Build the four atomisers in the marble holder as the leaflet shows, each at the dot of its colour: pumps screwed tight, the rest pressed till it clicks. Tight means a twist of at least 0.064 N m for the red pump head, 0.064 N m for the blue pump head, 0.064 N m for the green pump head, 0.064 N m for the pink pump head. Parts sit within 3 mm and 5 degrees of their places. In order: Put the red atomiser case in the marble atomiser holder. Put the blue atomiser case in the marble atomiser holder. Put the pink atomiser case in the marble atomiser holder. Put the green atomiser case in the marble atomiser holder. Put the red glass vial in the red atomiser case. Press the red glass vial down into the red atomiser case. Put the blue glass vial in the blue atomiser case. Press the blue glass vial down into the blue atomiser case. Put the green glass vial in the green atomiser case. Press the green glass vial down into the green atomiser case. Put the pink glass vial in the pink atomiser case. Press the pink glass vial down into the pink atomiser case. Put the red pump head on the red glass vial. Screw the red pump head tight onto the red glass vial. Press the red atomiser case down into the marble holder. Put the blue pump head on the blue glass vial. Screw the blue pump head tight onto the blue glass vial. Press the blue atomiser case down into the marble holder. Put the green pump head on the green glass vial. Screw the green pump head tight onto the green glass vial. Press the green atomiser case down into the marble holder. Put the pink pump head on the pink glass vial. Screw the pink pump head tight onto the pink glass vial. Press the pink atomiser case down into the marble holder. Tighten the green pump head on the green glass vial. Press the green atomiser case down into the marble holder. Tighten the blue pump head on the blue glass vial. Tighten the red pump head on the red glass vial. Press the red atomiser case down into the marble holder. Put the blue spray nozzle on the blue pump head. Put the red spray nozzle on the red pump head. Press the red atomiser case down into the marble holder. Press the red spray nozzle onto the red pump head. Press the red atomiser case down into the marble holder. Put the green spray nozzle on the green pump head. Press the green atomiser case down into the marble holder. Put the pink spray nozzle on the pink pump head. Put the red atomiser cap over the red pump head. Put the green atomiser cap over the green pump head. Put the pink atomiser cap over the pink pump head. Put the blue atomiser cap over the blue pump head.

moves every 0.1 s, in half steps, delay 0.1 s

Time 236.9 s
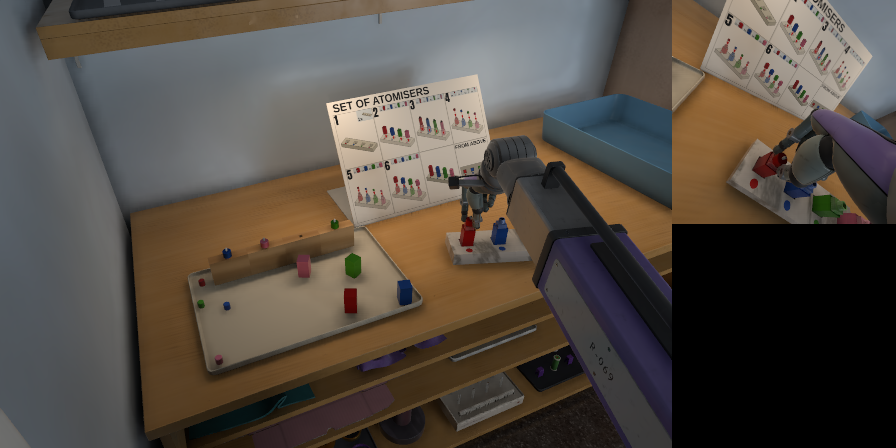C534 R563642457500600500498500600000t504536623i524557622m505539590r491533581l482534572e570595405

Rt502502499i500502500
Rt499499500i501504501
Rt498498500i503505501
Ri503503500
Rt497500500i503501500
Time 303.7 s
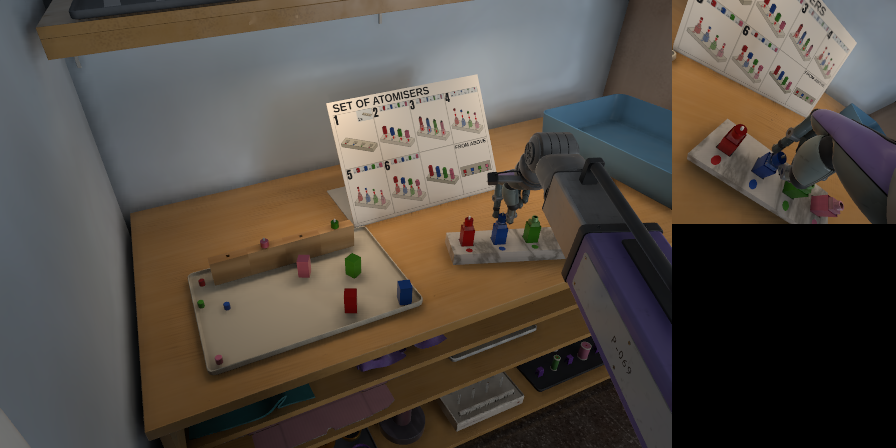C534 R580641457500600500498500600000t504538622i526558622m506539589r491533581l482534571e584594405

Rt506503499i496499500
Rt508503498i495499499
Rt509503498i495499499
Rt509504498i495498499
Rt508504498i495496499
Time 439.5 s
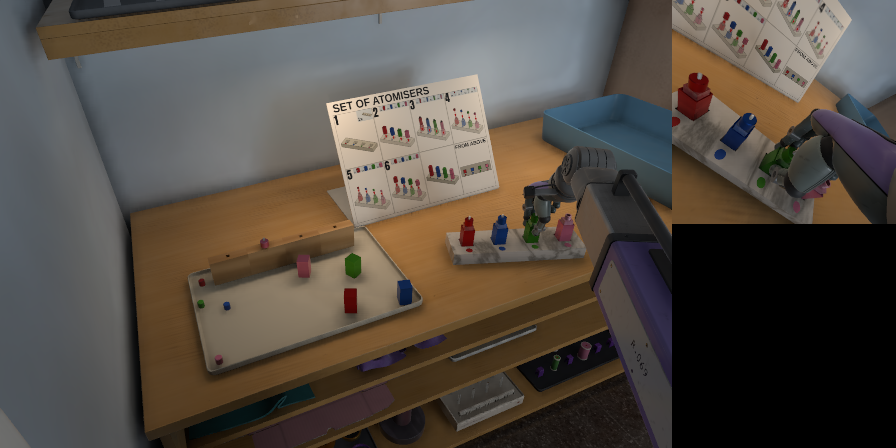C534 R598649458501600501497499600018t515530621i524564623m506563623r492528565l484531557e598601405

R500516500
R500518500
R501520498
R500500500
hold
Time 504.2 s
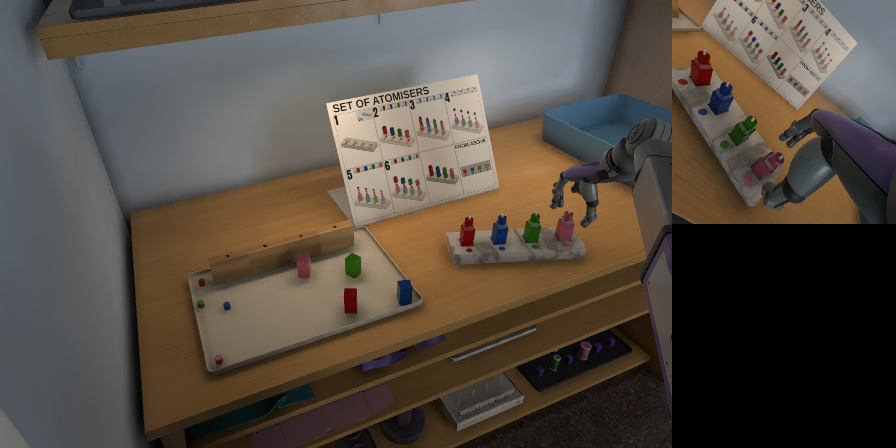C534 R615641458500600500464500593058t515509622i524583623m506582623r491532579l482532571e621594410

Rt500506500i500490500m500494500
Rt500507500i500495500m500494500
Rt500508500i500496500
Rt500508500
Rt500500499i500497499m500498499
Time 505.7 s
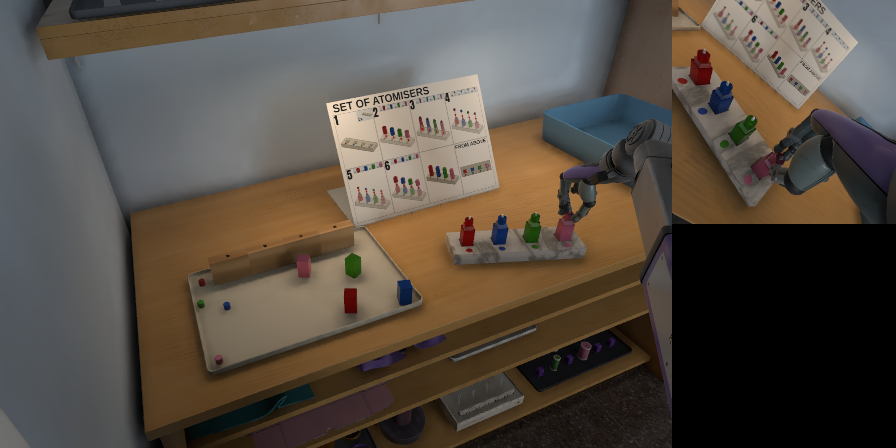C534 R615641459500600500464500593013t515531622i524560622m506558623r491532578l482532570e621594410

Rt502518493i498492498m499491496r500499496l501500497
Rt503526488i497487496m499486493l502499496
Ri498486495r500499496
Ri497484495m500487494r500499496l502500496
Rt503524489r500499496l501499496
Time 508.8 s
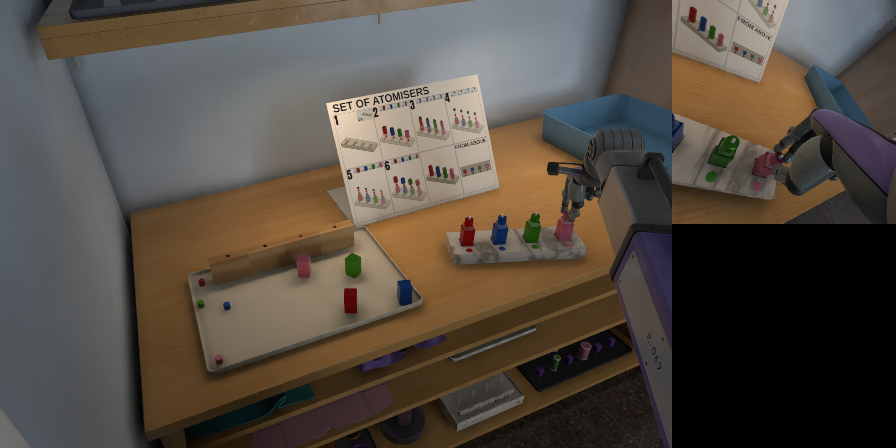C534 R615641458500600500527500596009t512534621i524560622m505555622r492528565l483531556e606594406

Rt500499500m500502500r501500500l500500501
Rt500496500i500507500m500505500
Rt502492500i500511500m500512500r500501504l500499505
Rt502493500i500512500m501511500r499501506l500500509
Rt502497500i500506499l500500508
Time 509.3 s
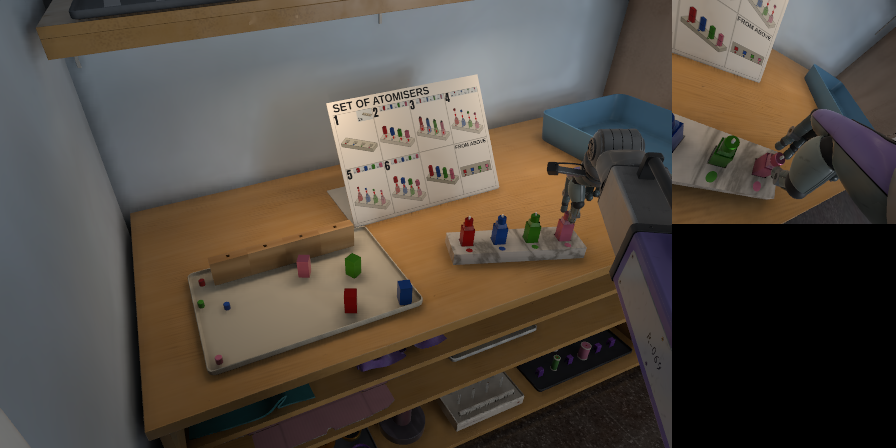C534 R615641458500600500527500596024t513527621i524568624m505565623r492529567l482530558e606594406

Rt502500500i500500499r499502508l500501508
Rr500502506
Ri500497500r500501503l500502505
Rr500501502l500501502
Rl500501502
Rr500500501l500501502
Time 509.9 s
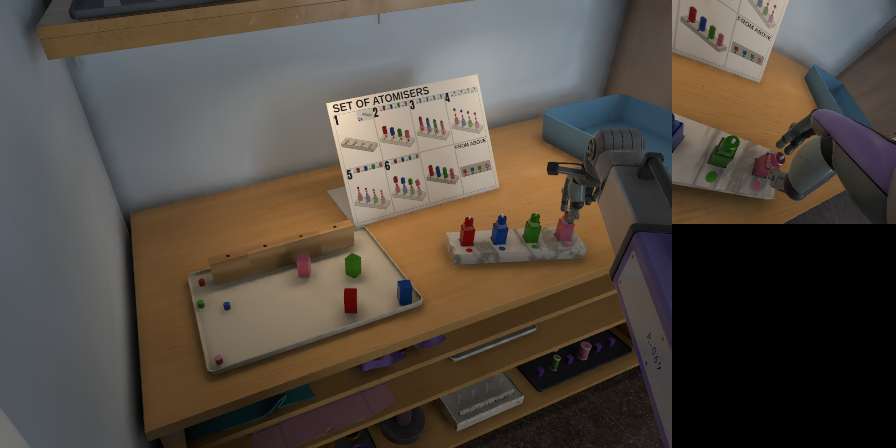C534 R615641458500600500527500596029t515526621i524569623m506569623r491531577l482532568e606594406

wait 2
R500498500500494500500
R500498500500486500500
R500498500500476500500
R499498498500468500500
R499498498499462502500
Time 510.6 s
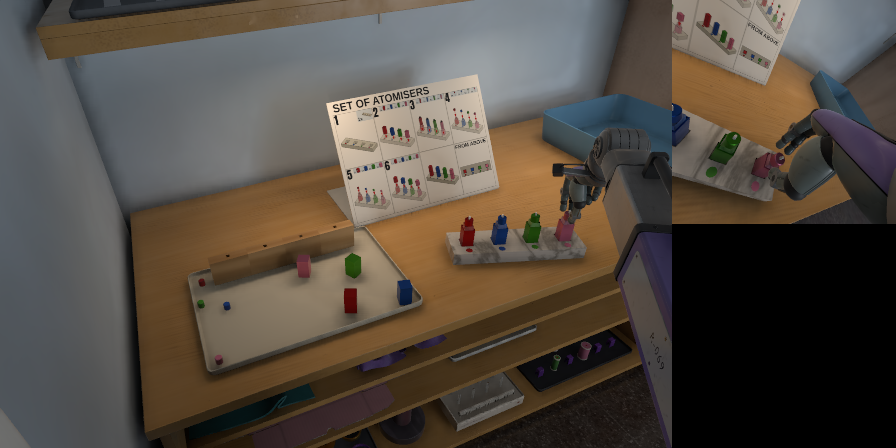C534 R615641459501600500517500599028t515526621i524569623m506569623r491531578l482533570e608594406

R501498498499462502500
R502500499500462500500
R500500500500462500500
R500498500500462500500
R500498500499462502500
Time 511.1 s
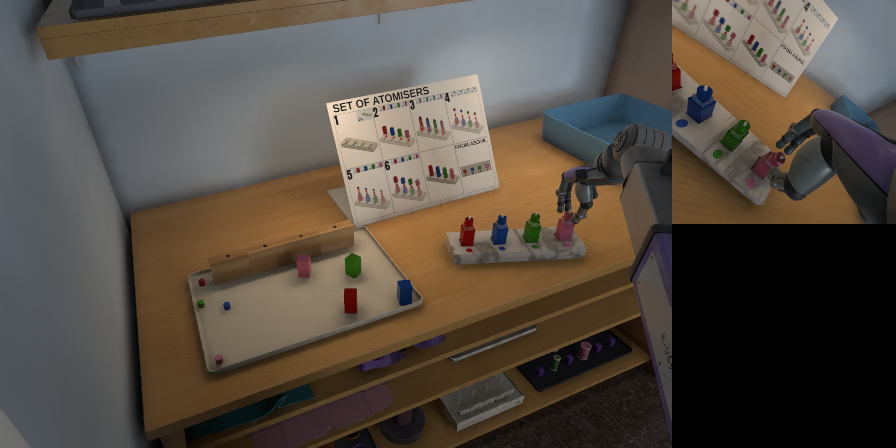C534 R615641458501600500488500599028t515526621i524569623m506569623r491531578l482533570e615594407

R501498498499468502500
R501498498501476502500
R501498498502486501500
hold
hold
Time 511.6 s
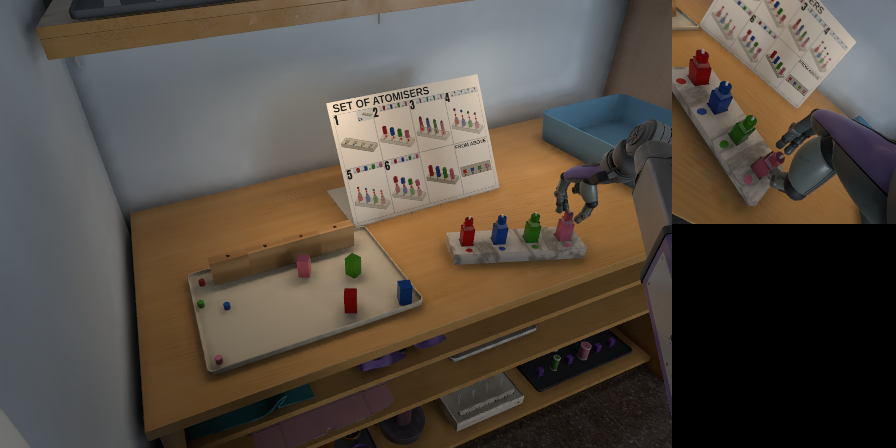C534 R616641458500600500464500593028t515526621i524569623m506569623r491531578l482533570e621594410

R498498499
R496498499
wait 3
Rm500499500
Rt500504500i500497500m500496500
hold
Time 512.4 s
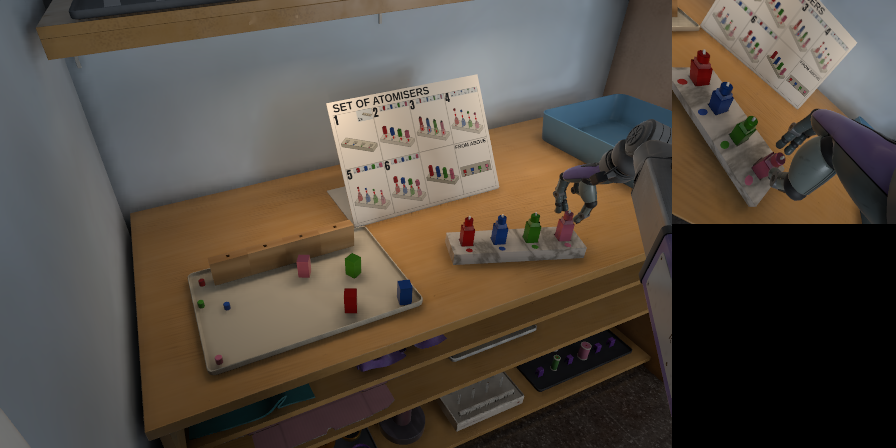C534 R615641458500600500464500593028t515526621i524569623m506569623r491531578l482533570e621594410

Ri500497500m500496500
Rt500503500i500497500m500496500
Rt500503500i500497500m500496500
Ri500497500m500496500
Rt500503501i500497500m500496500
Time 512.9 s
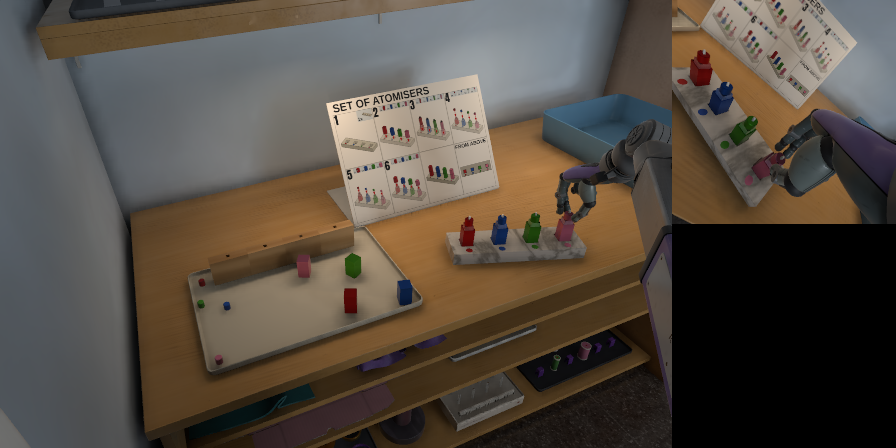C534 R615641458500600500464500593017t515531621i524564623m506562623r491531578l482533570e621594410

Rt500503500i500497499m500496500
Rt500504500i500497499m500496500
Rt500499500i500497500m501500500
Rt500505499i500502501m500498499
Rt501516494i499497499m500492496r500499497l501499498
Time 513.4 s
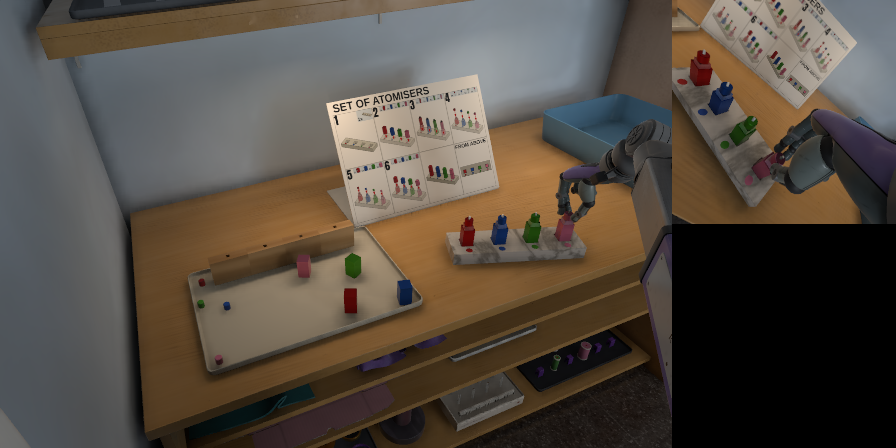C534 R615641458500600500464500593013t515532622i524561622m506560623r491531578l482533570e621594410

Rt503526489i498491497m499487494r500499496l501499496
Rt503526487i498487496m499485493r500499496l502499496
Ri498486496m499484492r500499496l502500496
Rr500499496l502500496
Rt504524489r500499496l501499496
Rr500499496l501499496
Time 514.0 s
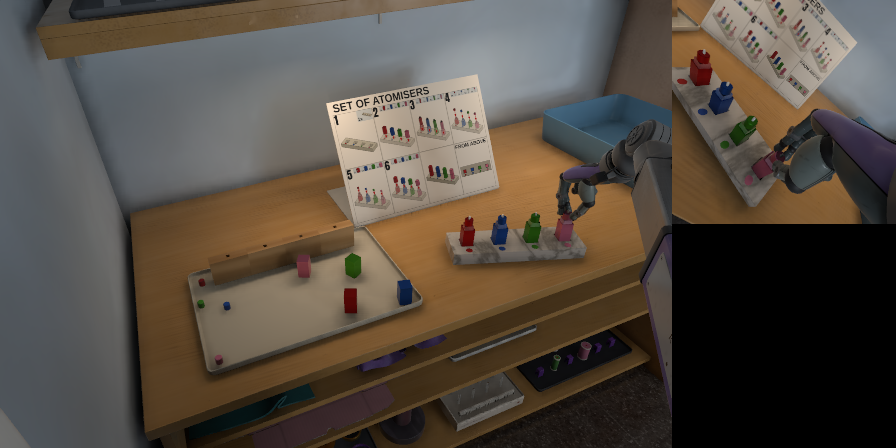C534 R615641458500600500464500593008t515536621i524561622m507558623r492530573l483532564e621594410

Rr500499496l500499496
hold
Rt505525488r500499496l500500498
Rr500500496l500501498
hold
Rr500500497
R500498500498506499500
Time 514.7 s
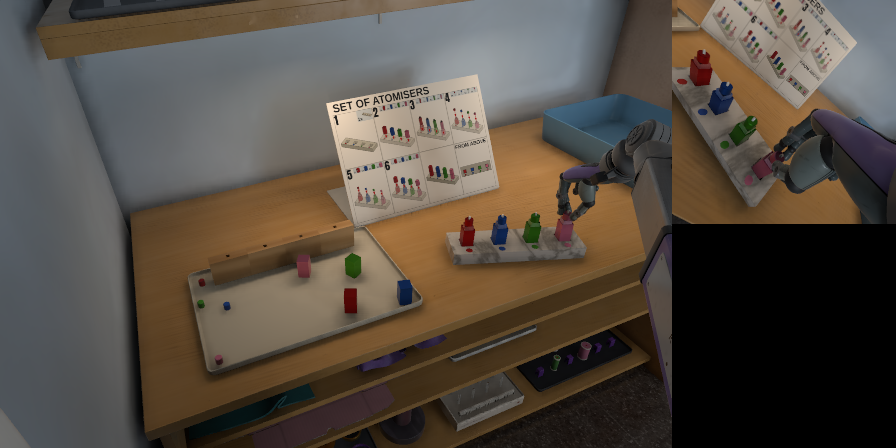C534 R615641458500600500464500593008t515536621i524561622m508558623r492529566l483531557e621594410

R500498500500512500500r500500497
R498498499500520500500
R499498498500526500500
R499498498500524500500
R499498498500520500500t507525488
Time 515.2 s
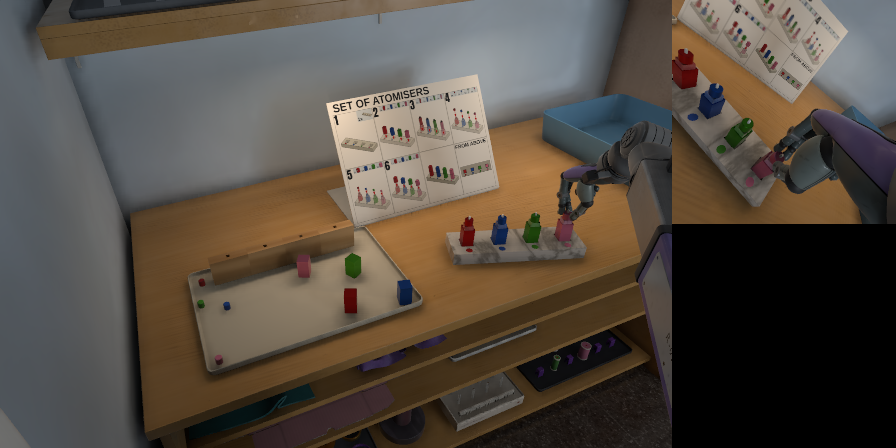C534 R615641458500600500477500597008t514536621i524561622m508558623r492528564l483531556e618594409

R498498499500516500500
R498498499500514500500t507520491i497487496m498492496
R498498499500514500500t507522490i496484495
R501498498500516500500t508521490i496480494m500500501
R501498498501524498500t508511495i497485496m500502501
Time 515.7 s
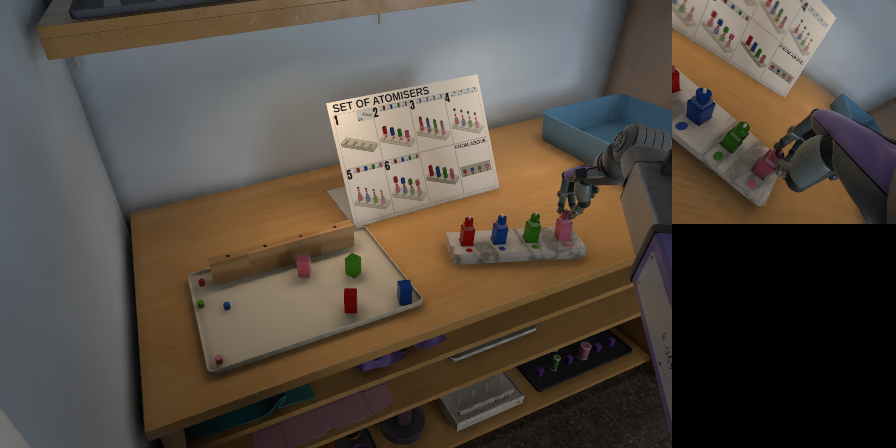C534 R615641458499600500490500600000t513540620i525564623m505547617r492528564l483531556e615594407

R501498498501532498500t508508497i497486497m500503502
R498498499500536500500t508510496i495485496m500501500
R498498499500534500500t508509497i496487497
R498500499500526500500m500501500
R498500499500520500500t508515494i498486496m500499500
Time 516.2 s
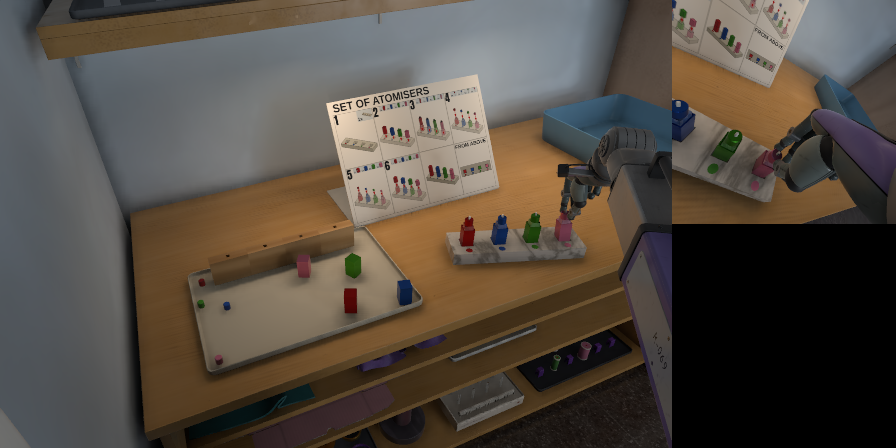C534 R615641458499600500516500599003t514538621i524563623m505549618r492528564l483531556e610594406

Rt508519491i497485495m500497499
Ri497485495
Rt508521490i497482494m500495498
Rt509522490i498481494m500495498
hold
R498498499500500500500
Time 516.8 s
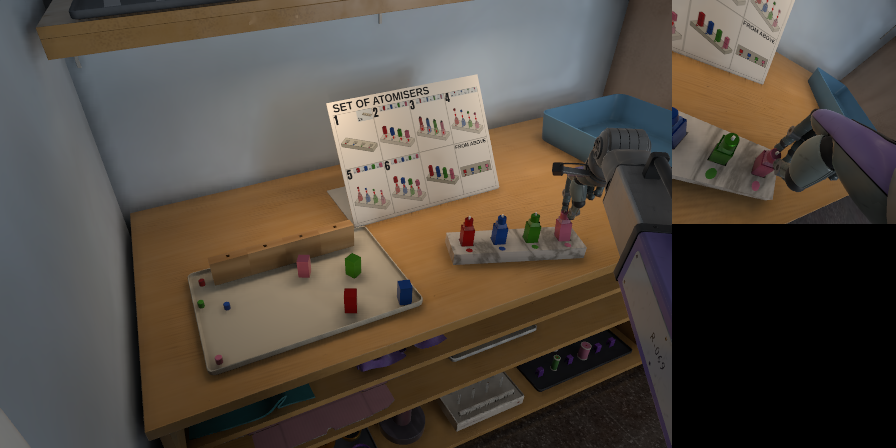C534 R616641458499600500523500597000t514539620i524562623m506547618r492528564l483531556e608594406

Ri495480494m499495498
hold
Rt507522490i496481493m498494497
R494500498t506521491i498484495
Rt501505498i500498499m500498499r500500499
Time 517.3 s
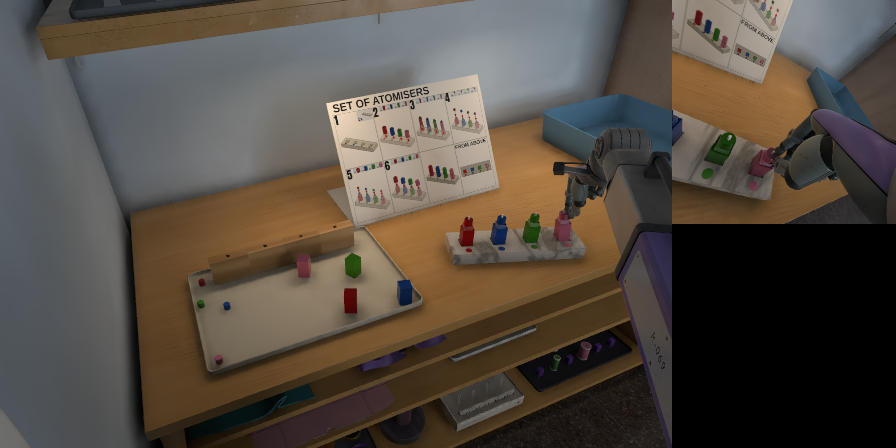C534 R617641458500600500523500597000t518545619i522554621m506546619r492528564l483531556e608594406

Rt498490503i500506501m502508503r500501506l500499504
Rt498485503i501509502m502515505l500500509
Rt498481503i501512501m501517504l500499508
Rt498478504i501512501m501521505r499502507l499501508
Rt499479504i500509500m500517503r499502507
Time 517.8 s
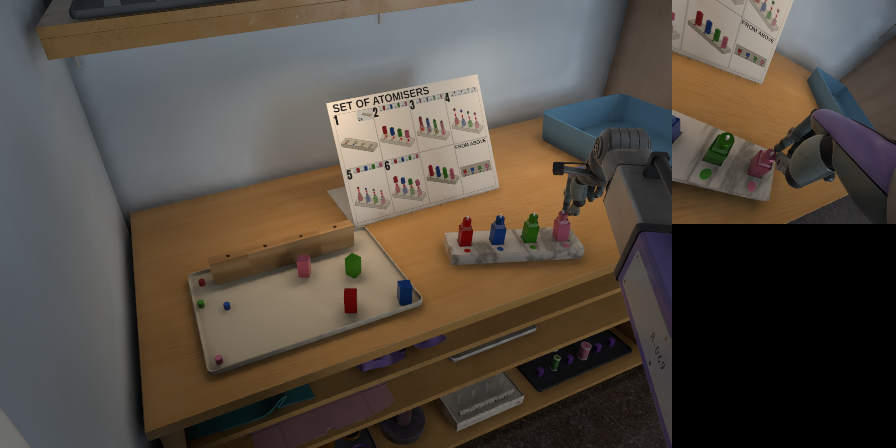C534 R616641459499600500523500597000t517547617i524562623m506548618r492529570l483531562e608594406

Ri500503499m500509501r499501504l500502504
Rt500497500i500499499r500501503l500501502
Rr500500501l500501502
Rt500501500
Ri500499500l500500502
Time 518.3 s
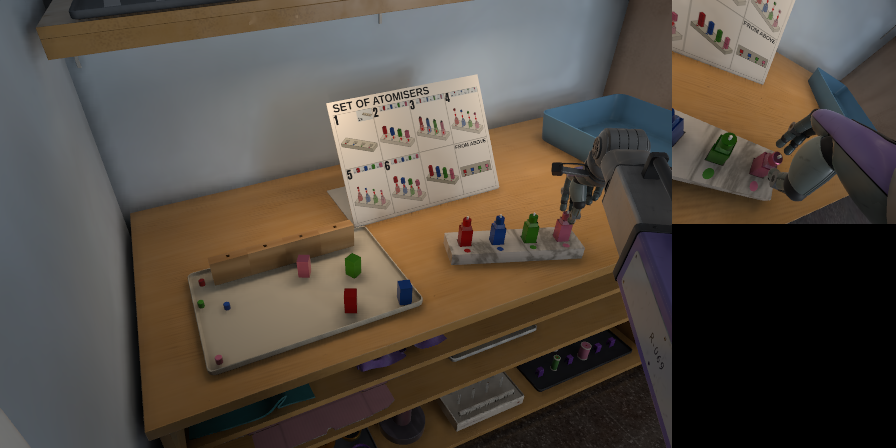C534 R616641458499600500523500597030t515525622i524570623m506569623r491531577l482532568e608594406

hold
hold
R498498499500490500500
R494498498500480500500
R494498498501468498500
R496498499501462498500
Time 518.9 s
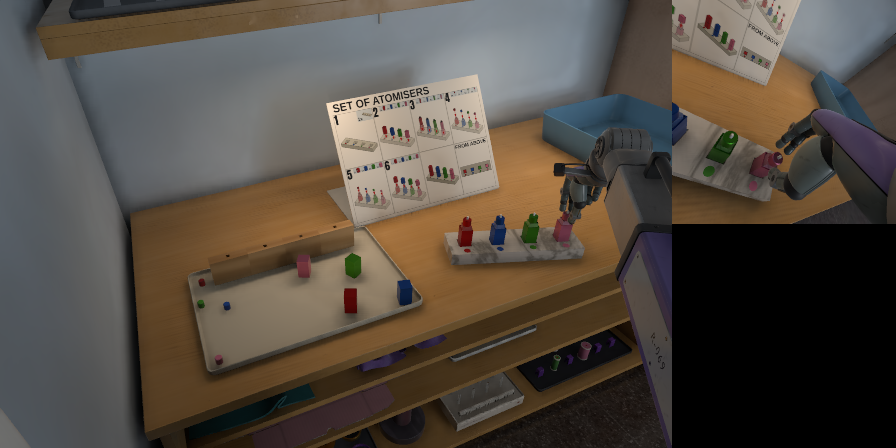C534 R615641458499600500519500598029t515525622i524569623m506569623r491531578l482532570e609594406

R498498499500458500500
R499498498500458500500
R497498497500458500500
R497500497500460500500
R498500499499464502500
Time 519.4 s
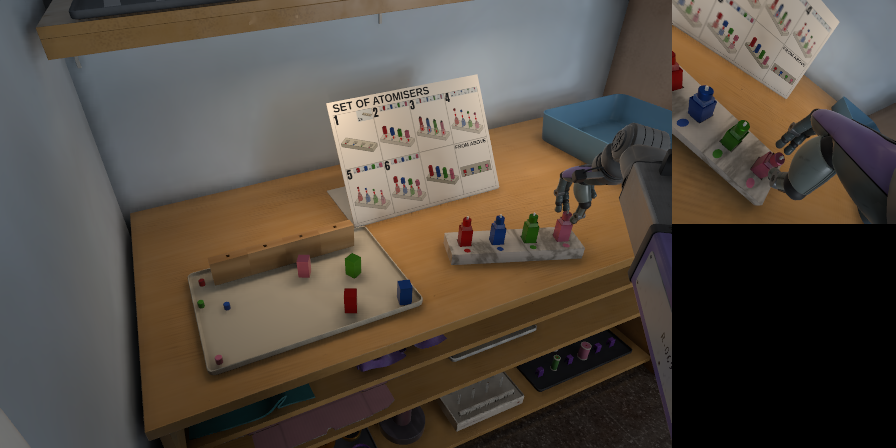C534 R614641458501600500483500599029t515526622i524569623m506569623r491531578l482532570e615594407

R498498499499472502500
R498498499500484500500
hold
hold
hold
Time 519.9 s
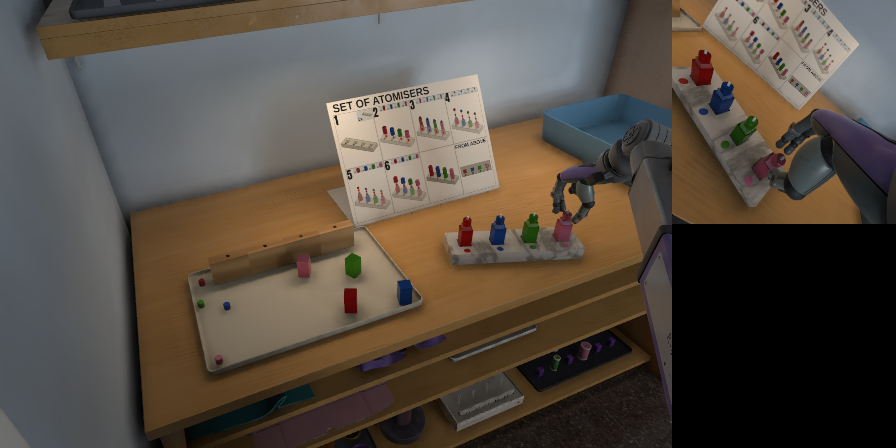C534 R614641458501600500464500593029t515526622i524569623m506569623r491531578l482532570e620594410

R502498499
hold
R502498499
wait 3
Rt500501500m500499500
Rt500504500i500496500m500495500
hold
Rt500504500m500495500
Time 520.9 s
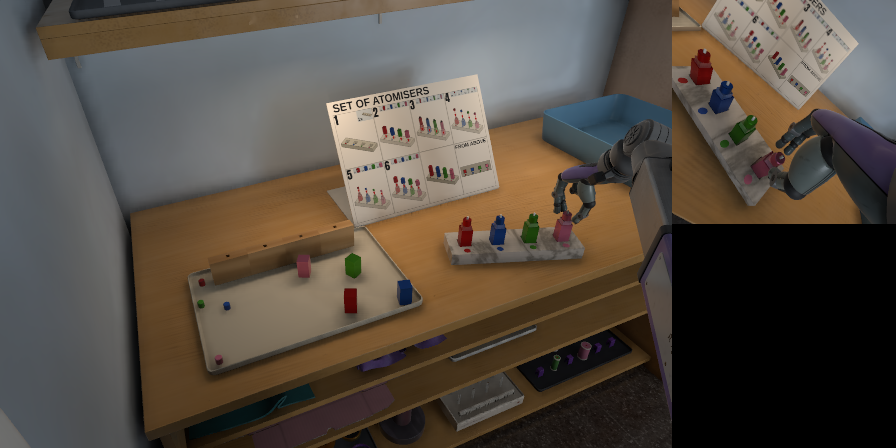C534 R614641458501600500464500593028t515526622i524569623m506568623r491531578l482532570e620594410

Rt500504500i500496500m500495500
Rm500495500
Rt500504500i500496500m500495500
Rt500504500i500496499m500496500
Rt500499500i500496499m500499500
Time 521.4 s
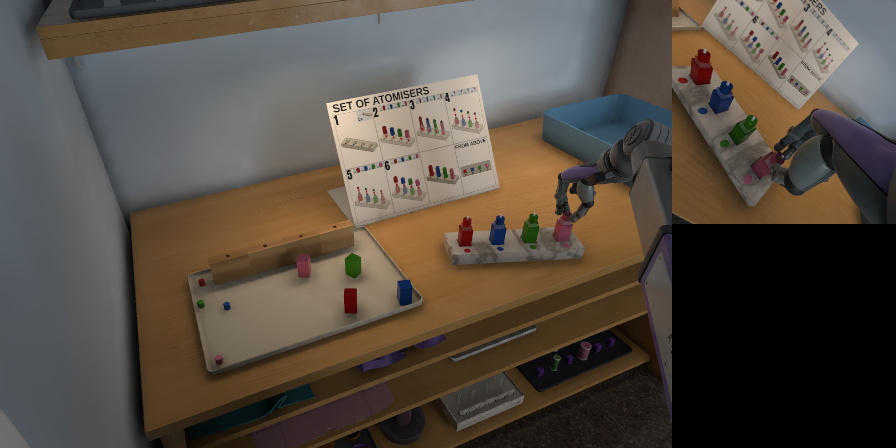C534 R614641458501600500464500593015t515532622i524563623m506560623r491531578l482532570e620594410

Ri500499500
Rt501511496i499498499m500494497r500500498l501500499
Rt502522492i498494499m499490496r500499496l502499497
Ri498492498m499490495l502499496
Rt502518493i498490497m499490495r500499496l502499496
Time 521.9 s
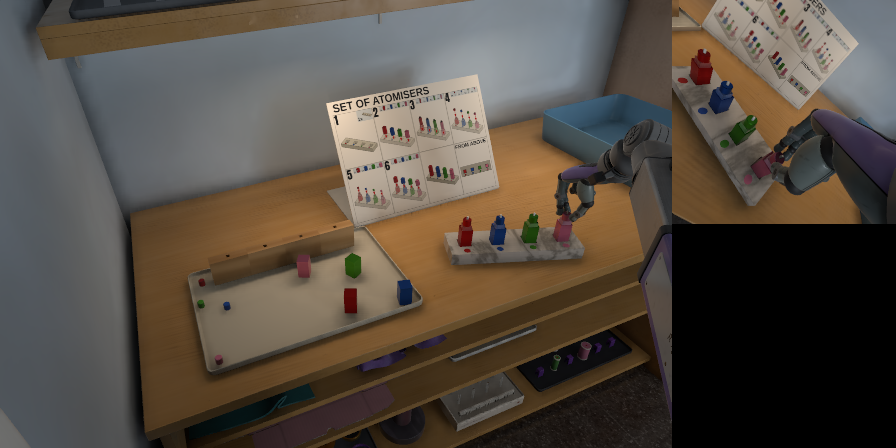C534 R614641458501600500464500593010t515534621i524561622m507558623r491531577l482532569e620594410

Ri498488497m499488495r500499496l502499496
Rt503518493r500499496l501499496
Rt503519492r500499496l501499496
Rt503520492i498489497r500499496l501500497
Rt503521491r500499496l501500497
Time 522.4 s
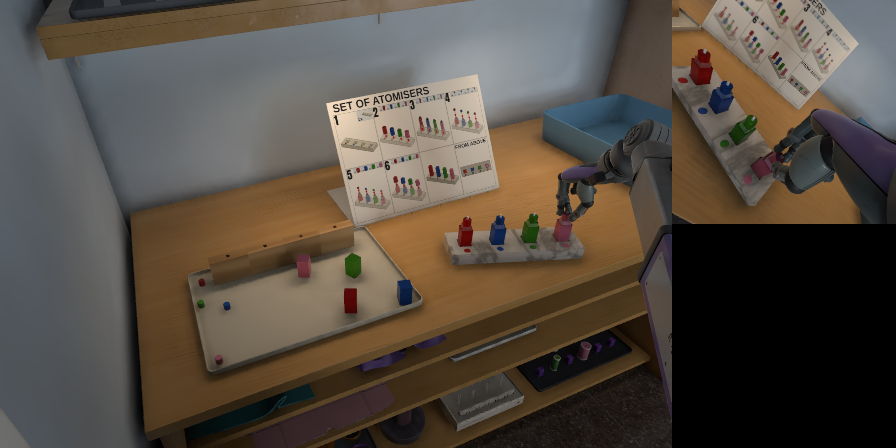C534 R614641458501600500464500593008t515535621i524560622m505556622r492529571l484530561e620594410

R501498498500506500500i498488496r500499496
R501498498500512500500t503522490r500499496
R499498498500522500500t503523490i497485495m501491496r500500496l500501499
R498498499500528500500i496483495
R498498499500534500500t503523490r500500497l500501499
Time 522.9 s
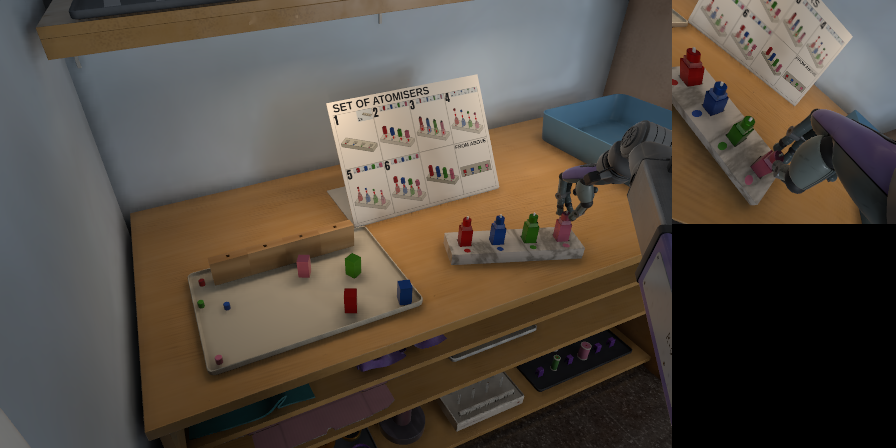C534 R615641458500600500473500596006t514537621i525561623m506553622r492528567l484530558e619594409

R498498499500538500500t505524489i495482494m499491495r500500497
R498498499500542500500t506522490i496487496m499493496
R500498500502542499500t507519493i497489497m499495498
R499498498501538498500t505512495i499491497m499497499r500501497
R497500497500532500500t505512496
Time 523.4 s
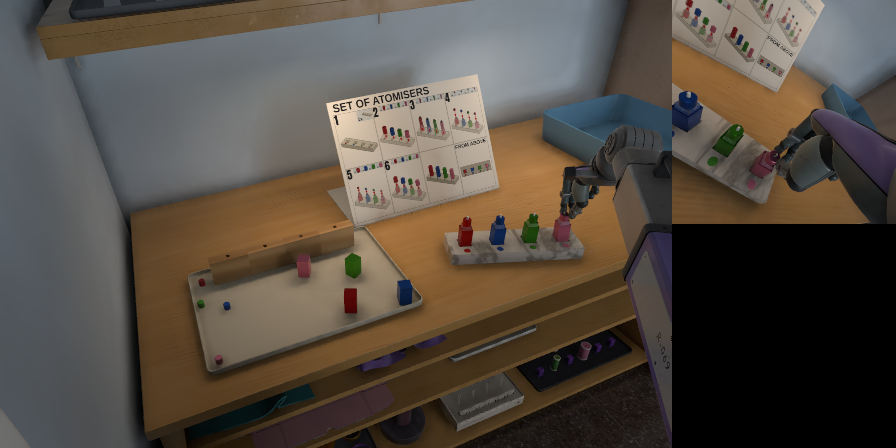C534 R615641458500600500502500600000t511541620i523559622m507551620r492528565l483531557e612594406

R494500498500526500500t505510496i499494498
R494500498500518500500t505508497m500497499
R494498498500510500500t505506498i499496499m500497500
Rt505505499m500498500
Rt505504499i500497499r499500499
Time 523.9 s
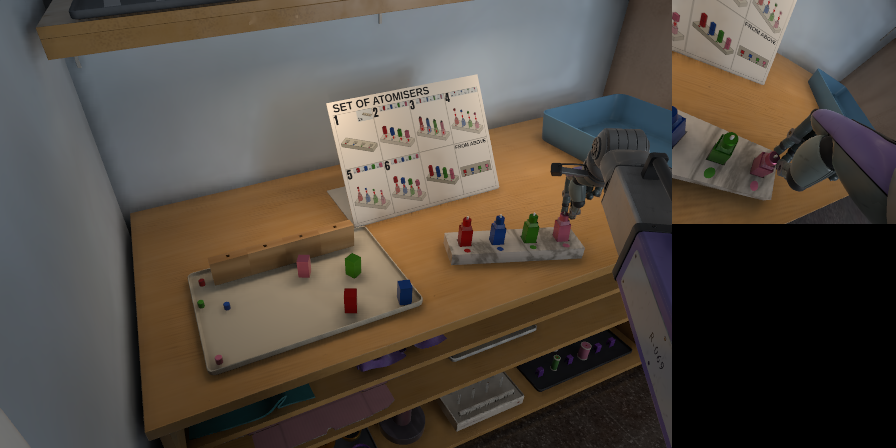C534 R615641458500600500522500597000t511541620i523558622m506551622r492529564l483531556e607594406

Rt505503499m500499499r499501500l501500503
Rt505502500i500498500r499501502l500500504
R496492499t505501500m500501500r500501504l500500506
R496480499t505500501i500499500r500500504l500500506
R496470499r500500504l500501506
R494464498r500500503l500501505
R498472499t501499501m500504501r500501503
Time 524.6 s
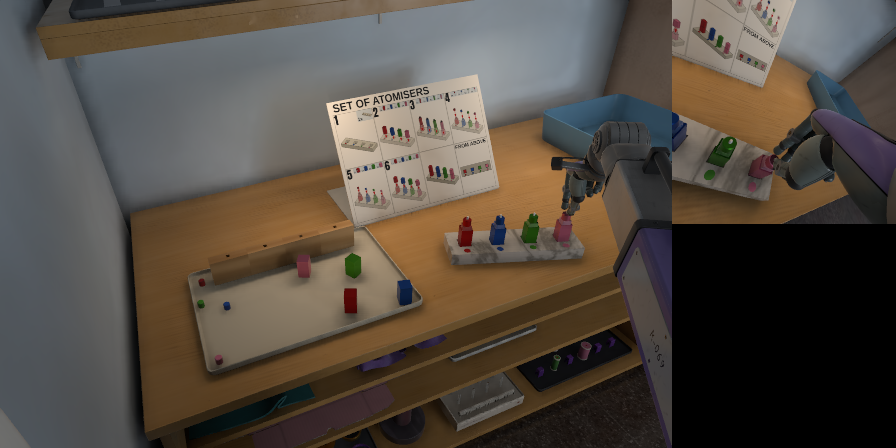C534 R615637458500600500522500597000t514540621i523557622m506552622r492530571l482531563e607591406

Rr500501503l500501503
Rr499501503
Rr499501503l500501502
Rr500501503l500501502
Rr500500502
Rt500498499i500502500m500503500l500500502
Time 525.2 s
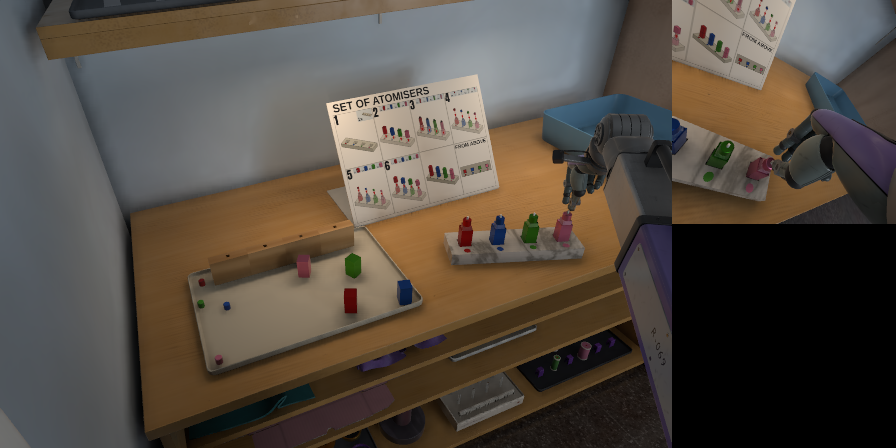C534 R615635458500600500522500598003t515538622i523557622m506556623r491532577l482533568e607589406

Rt500495500i500505501m500506500l500500503
Rt500491500i500508501m500509500
Rt500489500i500510501m500510500l500500501
hold
hold
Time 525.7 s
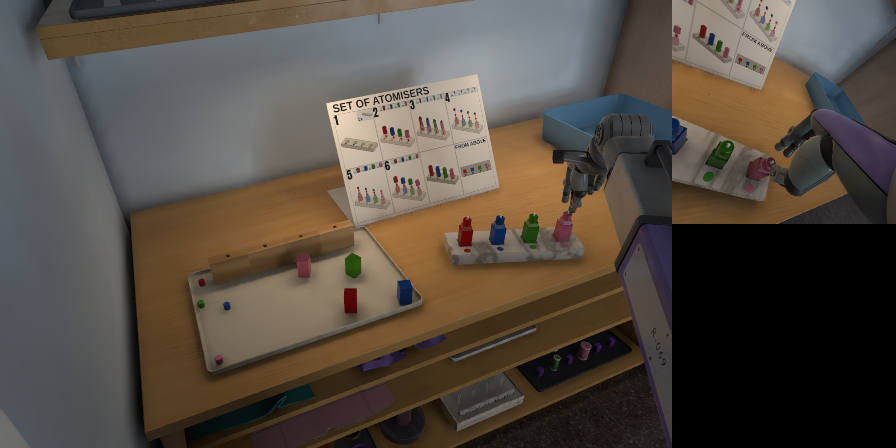C534 R615635458500600500522500598023t515529622i523566623m506567623r491531578l482532570e607589406

hold
hold
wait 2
R500500500500488500500
R500500500500476500500
R501502498500468500500
